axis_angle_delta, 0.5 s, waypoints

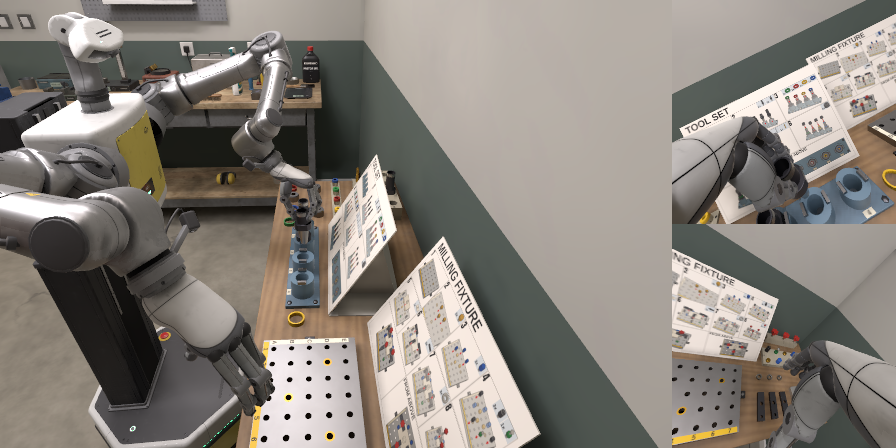R 413 -619 293, 0 0 -100, 81 -59 0, 104, tips 9 -10 133, 25 112 135, 7 113 135, -11 113 131. L 518 -78 193, 6 -21 -98, -99 7 -8, 22, tips 15 -32 134, 26 -69 136, 6 -70 135, -11 -65 132. Base. Camera 524 -953 735, 8 83 -55, 100 -10 0

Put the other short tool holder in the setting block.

right position: 0.0 0.1 0.1
left position: -0.2 -1.3 -2.3; rotation: -0.83 -0.54 -0.13 0.3; gripper: 0.7; thumb: 0.0 -3.1 -1.2; index: -0.4 2.1 -0.8; middle: 0.0 1.1 -0.4
base: 0.0 0.0 0.0
